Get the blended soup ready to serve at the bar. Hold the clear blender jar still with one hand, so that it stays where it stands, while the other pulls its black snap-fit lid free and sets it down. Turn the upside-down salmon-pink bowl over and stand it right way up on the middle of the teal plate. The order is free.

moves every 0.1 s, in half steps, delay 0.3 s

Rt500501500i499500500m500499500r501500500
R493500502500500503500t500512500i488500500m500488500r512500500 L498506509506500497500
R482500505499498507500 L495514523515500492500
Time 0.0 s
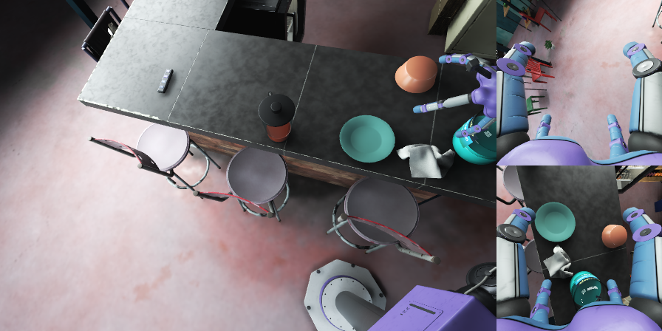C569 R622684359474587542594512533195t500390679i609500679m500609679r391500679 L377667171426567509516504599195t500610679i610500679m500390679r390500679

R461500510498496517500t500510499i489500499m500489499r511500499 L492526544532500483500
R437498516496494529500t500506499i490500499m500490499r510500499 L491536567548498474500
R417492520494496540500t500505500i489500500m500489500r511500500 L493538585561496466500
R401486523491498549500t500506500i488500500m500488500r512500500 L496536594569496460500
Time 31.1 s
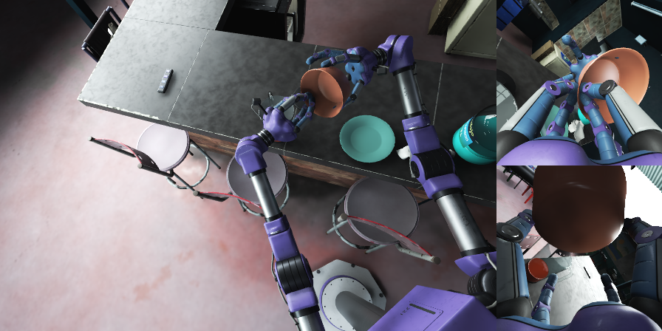C569 R535696393406502466466485593172t500394679i595508680m500586682r415500682 L522699379576498565486402514003t500511678i511499678m501489678r489500678

Lm499537470
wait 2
Rt500506502i493496502m500502500r497500500
Rt500501501i503496501m500513499r487500499
Rt500494499i515495498m500524496r476500496 L500500500
Rt500493498i518495496m500524495r476500495
Rt500492497i517495496m500516496r484500496 Li462502470
Ri508496498
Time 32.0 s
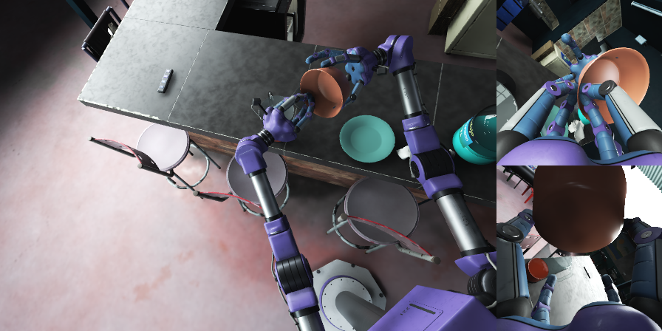C569 R535696393406502466466485593186t500392679i600506680m500598681r402500681 L522699379576498566486402514002t500511677i511499677m501489677r490500677

Rt500498499i502497499
Rt500501500
hold
Rt500502500
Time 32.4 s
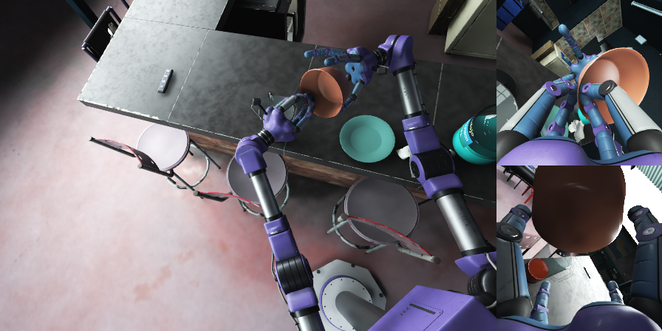C569 R536696393406502466466485593195t500384676i615501677m500613677r387500677 L522699379576498565486402514002t500511677i511499678m501489677r490500677

R501500501
R506500503 Li462503470r536498470
R519500506
R535498512
R548498519
R555498520
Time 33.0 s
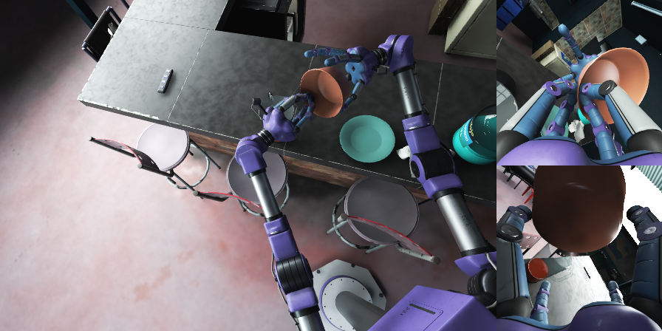C569 R536696393406502465466485593195t500387676i614500676m500614677r387500677 L522699379576498565486402514002t500511677i511499678m501489677r490500677

R550498519
R537500512
R520500507
hold
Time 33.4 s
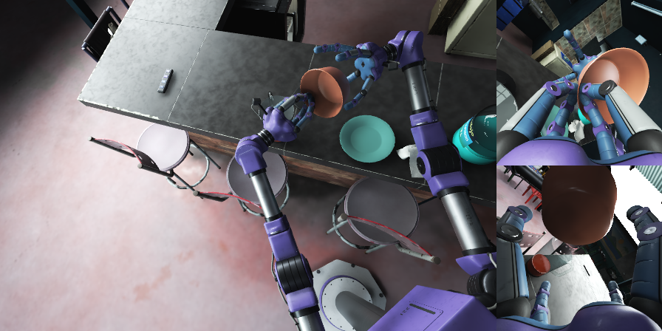C569 R547696397406501466466485593195t500387676i614500676m500614677r387500677 L522699379576498565486402514002t500511677i511499678m501489677r490500677

hold
hold
Li462504470m498537470r536497470
Rt500512503i489500503m500487502r512500502 L497498500
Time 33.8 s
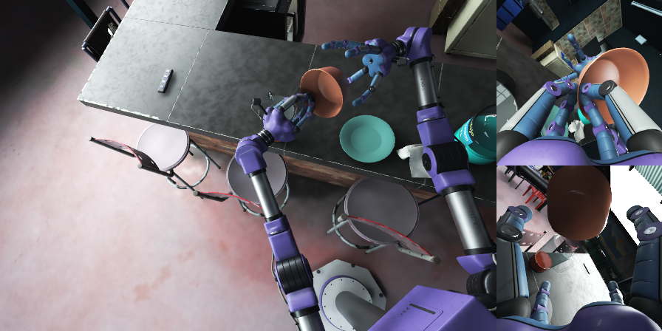C569 R551696398406502466466485593195t500387676i614500676m500614677r387500677 L522699379576498566486402514002t500511677i511499678m501489677r490500677

R501498501503502500500 L494498500500498503500
R500496503506502497500t500510502r510500501 L487494502500494506500
R500494506508504497500i487500500m500488500r512500500 L480492501500490508500
R498490509511506494500t500506500i488500500m500488500r512500500 L468488503502486513500
R496490510515508492500t500507500i489500500m500488500r512500500 L459488506504482517500
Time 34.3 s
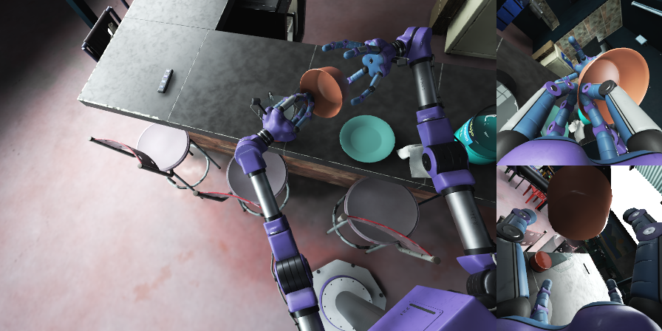C569 R551696398406502466466484593185t500397679i605500679m500602679r397500679 L521699379575499566487402514002t500511677i511499678m501489677r490500677

R492486509519508491500t500508500i489500500m500488500r512500500 L452486511505478521500
R488484508524510489500t500507500i488500500m500488500r512500500 L444488514507474522500
R482482505529512486500t500507500i489500500m500488500r512500500 L434488519507472525500
R473482503535514483500t500508500i489500500m500488500r512500500 L426488522509470529500
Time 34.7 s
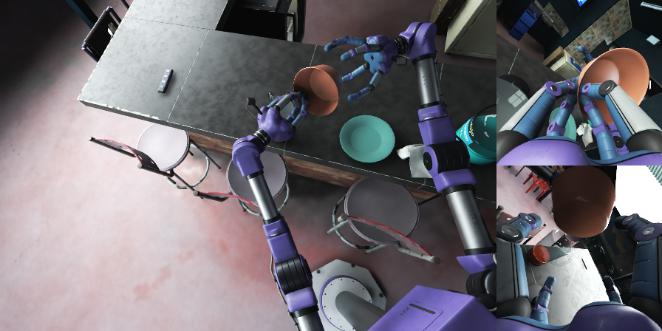C569 R550694400405510471469476592164t500405679i592500679m500589679r411500679 L514697380567506574497401511002t500511677i511499678m501489677r490500677

R466480502540516482500t500509500i488500500m500488500r512500500 L419484524510466533500t501474481i463505470r536496470
R457482499544516481500t500510500i488500500m500488500r512500500 L415484526510464536500
R450482498549516479500t500510500i488500500m500488500r512500500 L413482524512466538500
R442484496553518480500t500510500i488500500m500488500r512500500 L410482521510466539500
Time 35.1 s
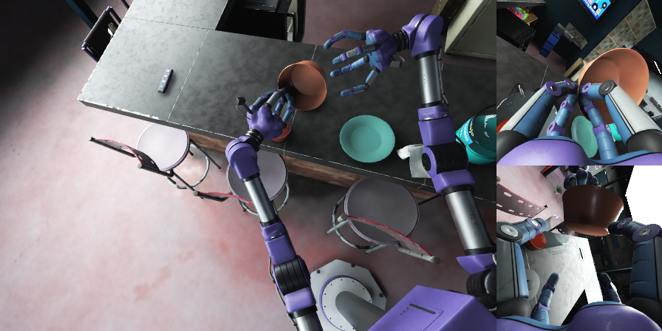C569 R545691402405526484474459587140t500415679i577500679m500574679r426500679 L498694385548513587515401506002t500511677i511499678m501489677r490500677

R433488496557518482500t500509500i488500500m500488500r512500500 L413482519509466538500
R426490495557518482500t500511500i488500500m500488500r512500500 L420482517507468536500
R420492495557518482500t500512500i488500500m500488500r512500500 L427484515505472534500
R416498494558516480500t500512500i487500500m500488500r512500500 L434486510502476531500
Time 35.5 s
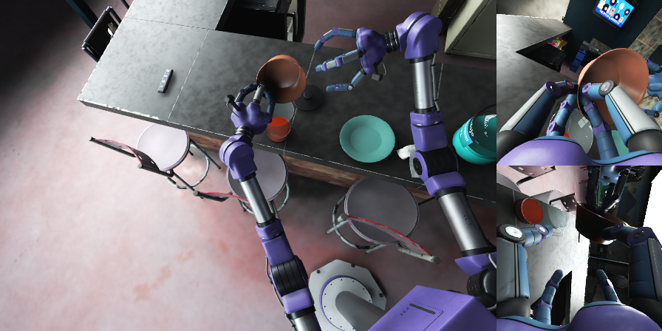C569 R534688402410542509475432569113t500427679i563500679m500560679r440500679 L479691390522515596541409505002t500511677i511499678m501489677r490500677

R412504493558516477500t500513500i487500500m500488500r512500500 L445492510500478524500
R408510492557514476500t500513500i487500500m500488500r512500500 L454496509500480518500
R412512487551512476500t500513500i489500500m500494500r505500500 L462500509498484514500
R423512484544512475500t500514500i494500500m500495500r506500500 L471502506496486510500
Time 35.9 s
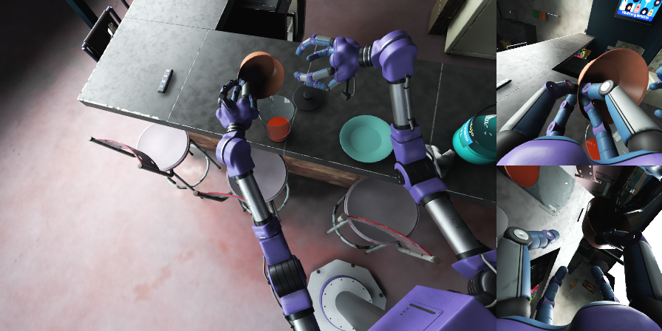C569 R517687403419545538470413538084t500442679i548500679m500545679r454500679 L463688393500515599560421512002t500511677i511499678m501489677r490500677

R440508483536510478500t500510499i499500499m500499499r501500499 L478504504496490507500
R457508485525508485500t500508496i487500495m500487495r514500495 L487502502497494503500
R475506491514504491500t500504500i498500500m500498500r502500500 L493502502499496501500t501473481i463506470m497537471
Rt500507498i490500497m500491497r509500497
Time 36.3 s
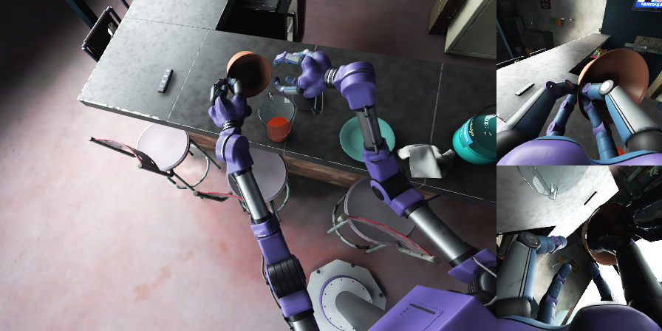C569 R500688401431540560455411509058t500459680i537500679m500537679r463500679 L455688395488517598565427520002t500511677i511499678m501489677r490500677

Rt500514495i483500492m500483492r516500492
Rt500500501i504500502m500504502r496500502
Rt500495503i510500504m500510504 Lt501473481r537495470
R497502503t500497504i506500506m500506506r494500506 Lt501473481
